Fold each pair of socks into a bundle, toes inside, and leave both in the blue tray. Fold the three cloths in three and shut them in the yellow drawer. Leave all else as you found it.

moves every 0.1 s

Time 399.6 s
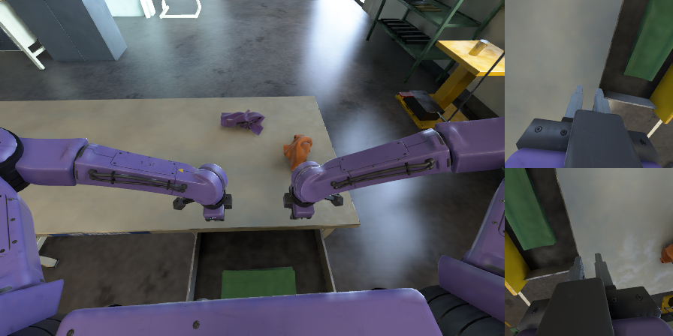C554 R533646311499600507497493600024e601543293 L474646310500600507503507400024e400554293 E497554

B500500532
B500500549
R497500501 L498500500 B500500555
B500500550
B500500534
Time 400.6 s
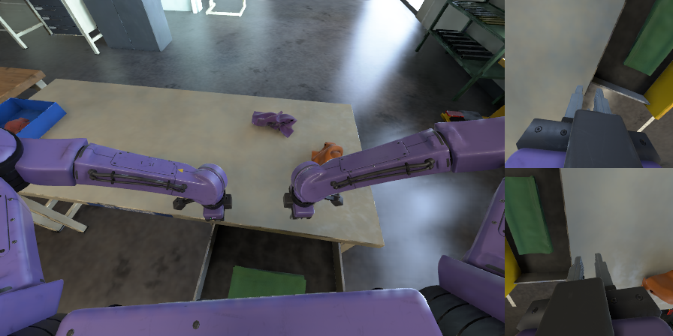C554 R533646311499600507498493600024e600543294 L474646310500600507503507400024e399554293 E497554

hold
hold
hold
R505497509500501500516
R509494520499502500500
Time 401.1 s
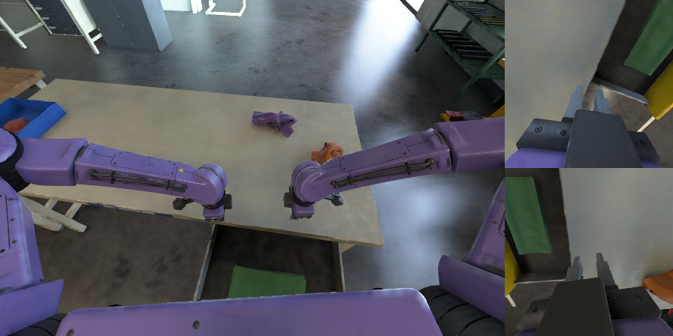C554 R534646312499600508498492600040e601543294 L474646310500600507503507400024e399554293 E497554

R516489537499504500500
R522486550498505500500e512503492
R527485559498506500500e510504494
R529487563498507500500e506508499
R529491564498507499500e500508504
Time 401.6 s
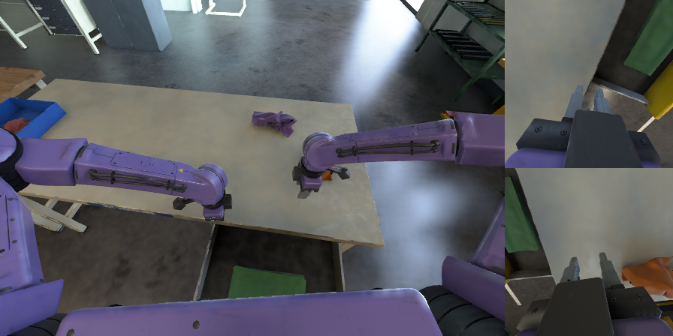C554 R542641332500600505505495600040e604544291 L474646310500600507503507400024e399554293 E497554

R528494565498506499500e495511509
R527497567498505500500e490514514
R527499568498505500500e486516517
R527501569499505500500e482518520
R527502568499504500500e478519521
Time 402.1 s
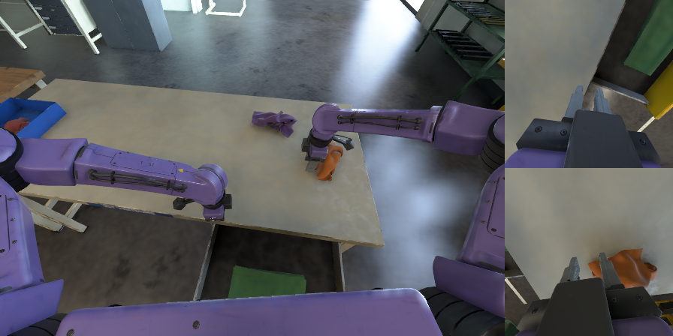C554 R552640355500600501511499599040e601549296 L474646310500600507503507400024e400554293 E497554

R526503566499504500500e475523522
R526506562499503500500
R524514554
R523523546
R519527536501501500500
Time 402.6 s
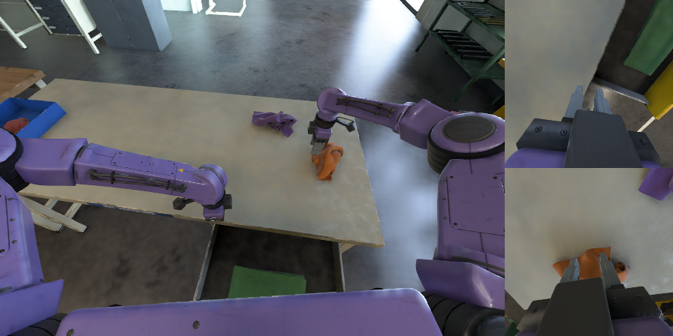C554 R562644379500600499515501599040e591559305 L474646310500600507503507400024e400554293 E497554

R515527526
R509519516
R505511508
hold
hold
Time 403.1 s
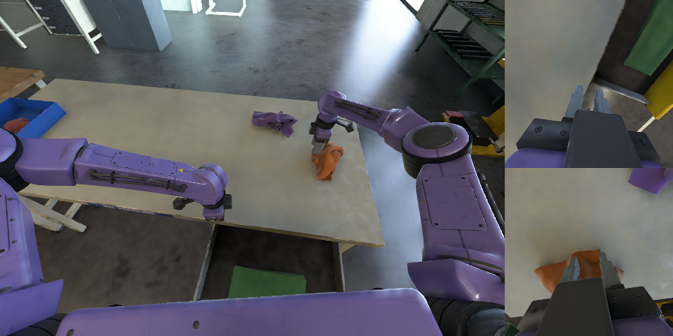C554 R566650384500600500516500599040e585567308 L474646310500600507503507400024e400554293 E497554

hold
hold
R501508503500500500494
R503515506
R504521508
R504522508
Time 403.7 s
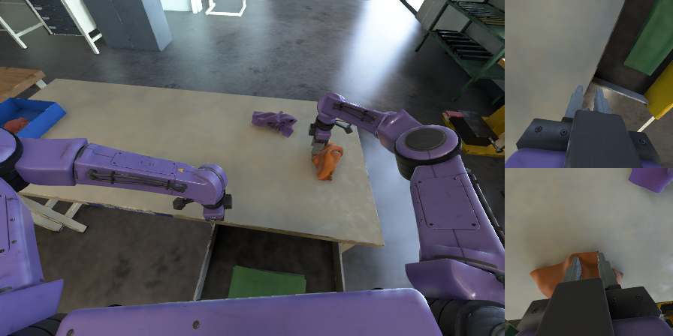C554 R566653386500600500516500599034e583570309 L474646310500600507503507400024e400554293 E497554

R503517506
hold
hold
hold
hold
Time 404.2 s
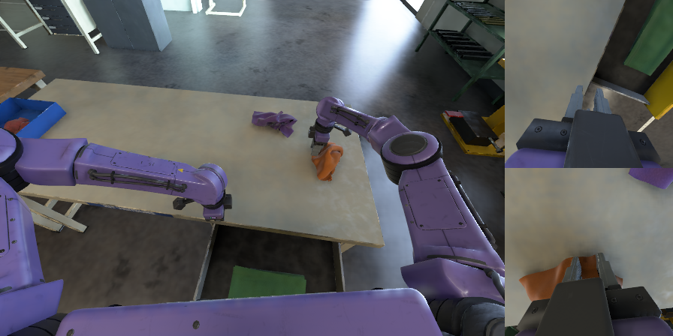C554 R567658387500600500516500599034e580574309 L474646310500600507503507400024e400554293 E497554

hold
R500502500
R500506500
R500510500501499500500
R500511500
R501510501
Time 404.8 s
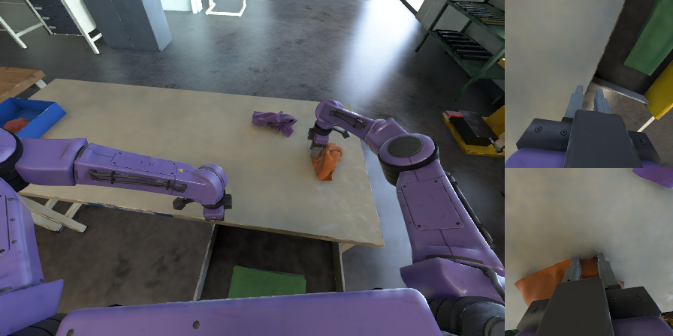C554 R567660387500600500515500599034e579575310 L474646310500600507503507400024e400554293 E497554

R501507500500500500500
hold
R500504500
hold
hold
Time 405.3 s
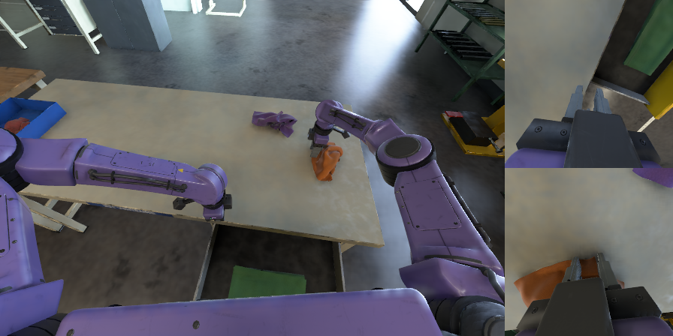C554 R567660388500600500515500599034e579576310 L474646310500600507503507400024e400554293 E497554

hold
hold
R500504499500500500466
R500504497
R500503495
R500503494
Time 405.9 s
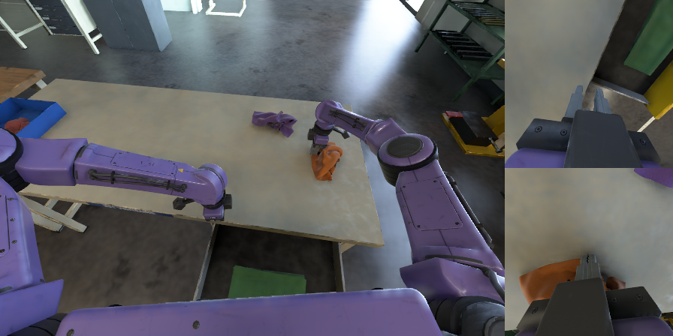C554 R567660387500600500515500599002e580575310 L474646310500600507503507400024e400554293 E497554

R500503493
R499504492
R499503493
R499503493
hold
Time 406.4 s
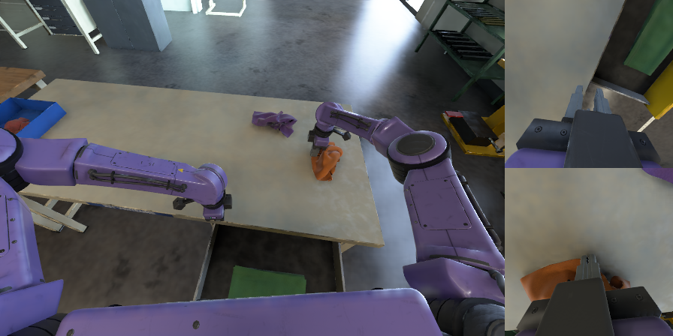C554 R567660385500600500515500599002e583573309 L474646310500600507503507400024e400554293 E497554

R500504497
hold
hold
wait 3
R500495498 L499498502500500498512
R500485498 L497496503500501496500
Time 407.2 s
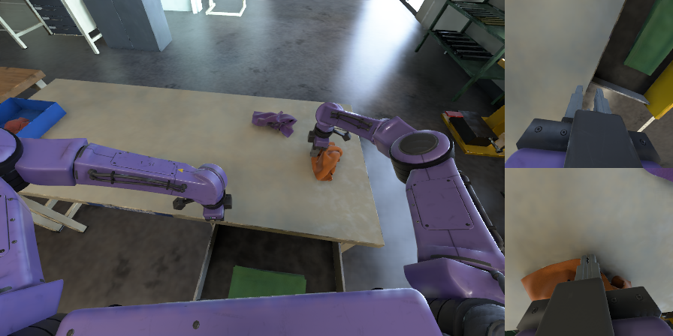C554 R567660384500600500515500599002e583572309 L474646310500600507503507400035e399554293 E497554

R499470497 L494492505501502492500
R498457496500501500500 L491489505501503489500
R496449493499504500500 L489487506502503487500
R494446491499507500500 L489487506502503486500
R494446489499510500500 L490487507502503486500
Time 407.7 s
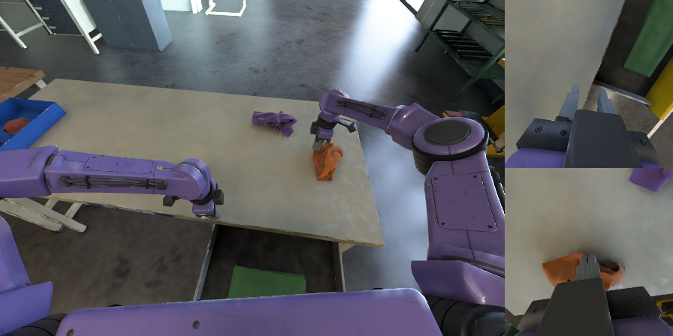C554 R566648383500600500517500599002e588561307 L471642312512599508501508400036e389556285 E497554

R493446487499511500500e513466488 L491487507501503486500
R492446484499512500500e514467486 L492487507501503486500
R490446482499512500500 L493487506502503486500
R488447481500512500500 L494487506502503486500
R487448481500511500500 L495487505502503486500
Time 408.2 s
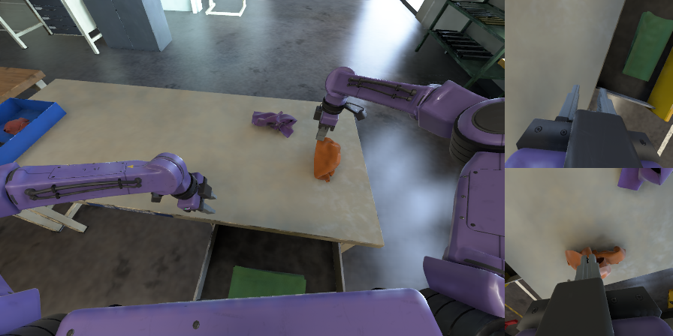C554 R562626377500600500533500595002e592548301 L468637314532594509498510401036e378561274 E497554

R486449481499512500500 L497487506501503486500
R486450480499514500500 L498487506501503486500
R484451480499516500500 L500487506501502486500
R482451480499517500500e498472485 L501487505500501486500
R480451479499517500500e496473485 L502487504499500486500
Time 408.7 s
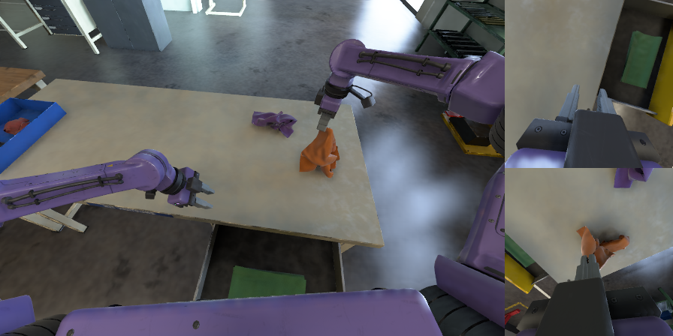C554 R557607369500600500549500587002e593536295 L467632317549587509497512401036e373564266 E497554

R478451479499518500500e494474485 L502487504499500486500
R476452478499518500500 L502487504498500486500
R475453477499518500500 L502487504498500485500
R474454476500518500500 L503487504498500485500
R473455476500518500500 L503488504498500485500
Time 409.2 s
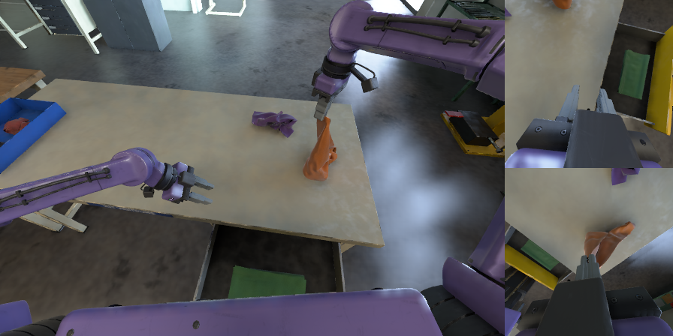C554 R548588361500600500568500573002e590526289 L468627318564576507499510401036e371567261 E497554

R473457475500518500500 L503488504498499486500
R473458474499518500500 L504487504498499486500
R473461472499518500500 L504487504497499486500
R473462471499519500500e486478480 L505487504497500485500
R474464469500520500500 L505487504497500485500
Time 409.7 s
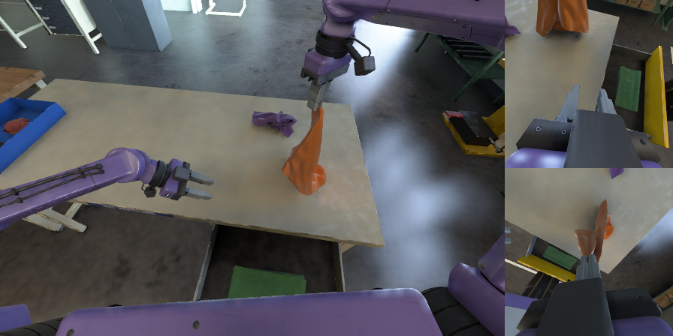C554 R538573351500600500583500555002e584515281 L470622320577563505501507400036e370569258 E497554

R473466468500520500500 L506488503498500485500
R474467466500521500500 L507487504498499486500
R473469464499521500500 L507488503498499486500
R473470462499522500500e485481473 L508487503498500486500
R472471461499522501500e491486478 L508488503498500486500
